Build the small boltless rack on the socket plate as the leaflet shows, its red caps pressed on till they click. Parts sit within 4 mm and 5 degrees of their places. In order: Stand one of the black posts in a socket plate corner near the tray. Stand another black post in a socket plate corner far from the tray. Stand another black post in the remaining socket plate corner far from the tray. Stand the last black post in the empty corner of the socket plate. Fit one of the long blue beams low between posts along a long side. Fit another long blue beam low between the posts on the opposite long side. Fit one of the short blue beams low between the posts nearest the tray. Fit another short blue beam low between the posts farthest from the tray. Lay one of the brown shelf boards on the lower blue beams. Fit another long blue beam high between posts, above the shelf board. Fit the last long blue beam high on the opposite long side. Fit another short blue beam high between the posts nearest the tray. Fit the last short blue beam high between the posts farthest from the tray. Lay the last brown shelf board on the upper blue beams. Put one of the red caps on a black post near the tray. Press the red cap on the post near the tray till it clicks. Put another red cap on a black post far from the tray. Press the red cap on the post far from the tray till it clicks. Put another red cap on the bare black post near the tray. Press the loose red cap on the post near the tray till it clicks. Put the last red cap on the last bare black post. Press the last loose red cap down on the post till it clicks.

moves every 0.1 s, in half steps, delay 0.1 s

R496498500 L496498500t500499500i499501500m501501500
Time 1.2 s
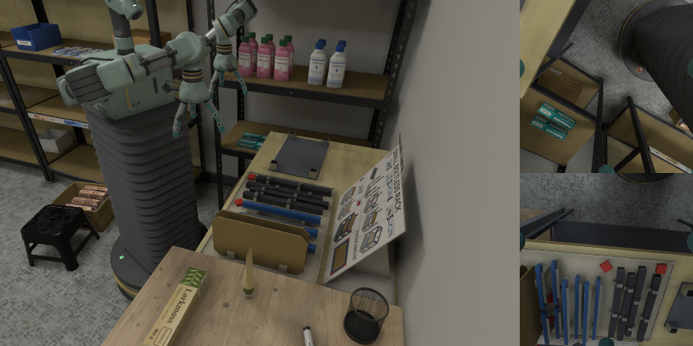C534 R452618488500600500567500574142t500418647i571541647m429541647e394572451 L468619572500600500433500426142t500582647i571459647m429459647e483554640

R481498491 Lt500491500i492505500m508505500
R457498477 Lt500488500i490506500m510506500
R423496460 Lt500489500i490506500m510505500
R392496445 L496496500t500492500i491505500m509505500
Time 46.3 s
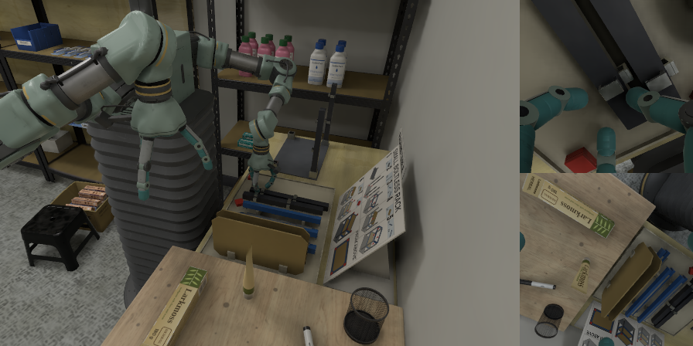C534 R456590383500600500526500597142t500418647i571541647m429541647e396563364 L505685499500600498463498407039t500528647i523487647m477486647e523596561

L502532514t500492500i496503500m504503500
Lt500502501i495503500
L502528519506498499500t500503501i495503500m504502500
Lt500501500i499501500m501500500
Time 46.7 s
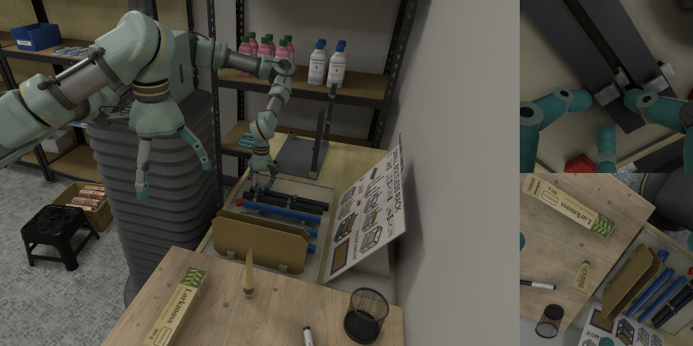C534 R455590383500600500526500597142t500418647i571541647m429541647e397562364 L505688500499600498462498407032t500527647i519489647m480489647e523598562

Lt500491497i490505495m510505495
Lt500482493i481510489m520510489
Lt500477490i476513484m525513484
Li483513488m517512489
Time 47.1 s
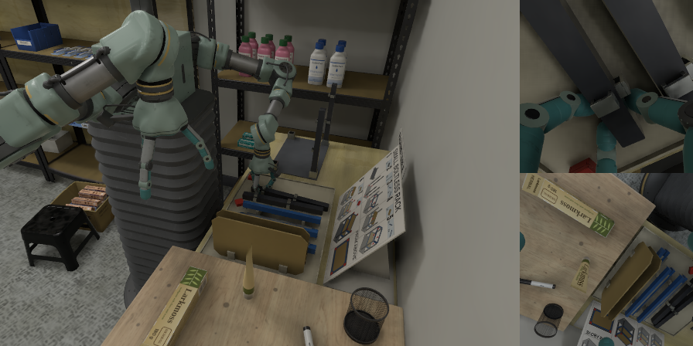C534 R456590384500600500526500597142t500418647i571541647m429541647e396563365 L506690500500600499462499407016t500525646i508492642m491492642e523598561

Lt500478490i490513492m510512493
Li491514492m508513493
Li491515492m508514493
hold
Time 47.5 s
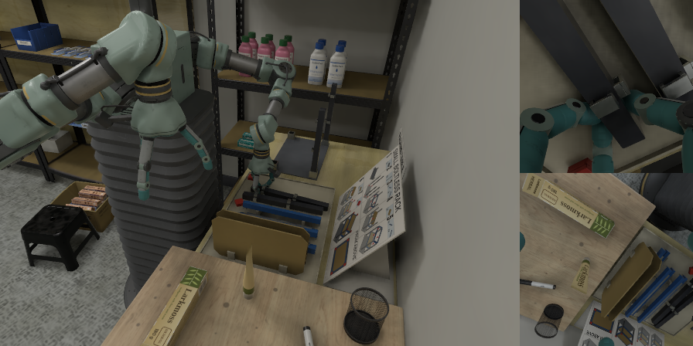C534 R456590384500600500526500597142t500418647i571541647m429541647e396563365 L505690500500600499462499407013t500524646i506492642m494492641e523598561

hold
L500468500i493516491m507515492
L504438498
L511408495499500494500
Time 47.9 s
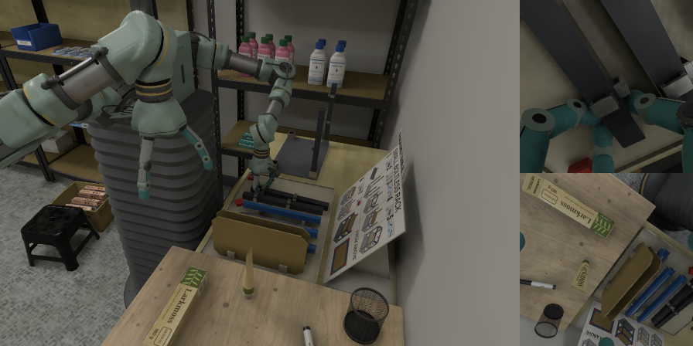C534 R456590384500600500526500597142t500418647i571541647m429541647e396563365 L505687500500600499462499407013t500525646i506492642m493493642e524595561

L517396495497500488500i494516492m506514493
L525390491495500483500
L531390491494500481500i495516492m505515494
L538396487493500479500
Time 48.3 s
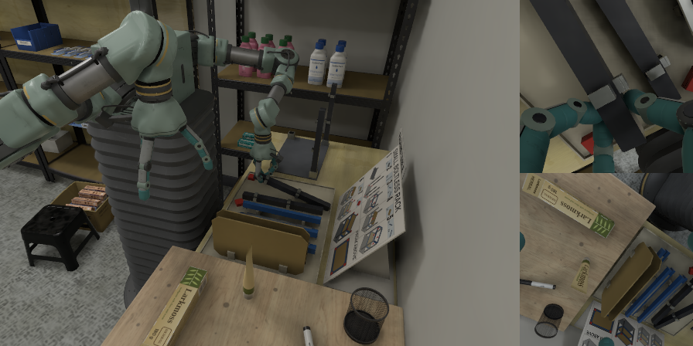C534 R456590383500600500526500597142t500418647i571541647m429541647e396563365 L509669499507600497462500407013t500525646i506493642m494493641e525582562

L545398482493500479500t500477489m503515495
L550404480491500480500i496516493
L556406478491500480500
L564414476490500478500
